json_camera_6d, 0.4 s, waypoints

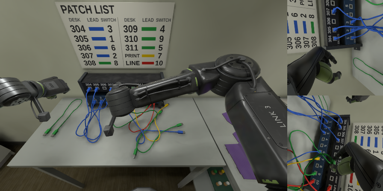R -74 13 500, 40 11 91, -83 -37 41, 1, tips 15 36 124, 16 59 125, 7 45 63, -10 43 56, -22 42 51. L -405 -6 517, -55 24 80, -63 52 -58, 16, tips 15 -25 124, 15 -68 125, 6 -44 74, -10 -40 66, -22 -39 59. Base. Head 0 42. Camera 1351, 0 -75 -67
{"right": {"position": [-0.074, 0.013, 0.500], "rotation": [-0.381, 0.923, 0.055, -0.834, -0.369, 0.410], "gripper": 0.001, "thumb": [0.015, 0.036, 0.124], "index": [0.016, 0.059, 0.125], "middle": [0.007, 0.045, 0.063], "ring": [-0.010, 0.043, 0.056], "little": [-0.022, 0.042, 0.051]}, "left": {"position": [-0.405, -0.006, 0.517], "rotation": [0.555, 0.820, 0.138, -0.625, 0.521, -0.582], "gripper": 0.016, "thumb": [0.015, -0.025, 0.124], "index": [0.015, -0.068, 0.125], "middle": [0.006, -0.044, 0.074], "ring": [-0.010, -0.040, 0.066], "little": [-0.022, -0.039, 0.059]}, "base": [0.000, 0.000, 0.000], "head": [0.000, 0.726]}

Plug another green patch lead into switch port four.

{"right": {"position": [-0.093, -0.003, 0.508], "rotation": [-0.193, 0.981, -0.004, -0.961, -0.189, 0.204], "gripper": 0.000, "thumb": [0.018, 0.054, 0.118], "index": [0.019, 0.041, 0.118], "middle": [0.007, 0.045, 0.063], "ring": [-0.011, 0.042, 0.056], "little": [-0.021, 0.041, 0.051]}, "left": {"position": [-0.405, -0.006, 0.517], "rotation": [0.555, 0.821, 0.138, -0.625, 0.520, -0.582], "gripper": 0.016, "thumb": [0.015, -0.025, 0.124], "index": [0.015, -0.068, 0.125], "middle": [0.006, -0.044, 0.073], "ring": [-0.010, -0.040, 0.066], "little": [-0.021, -0.039, 0.059]}, "base": [0.000, 0.000, 0.000], "head": [0.000, 0.726]}
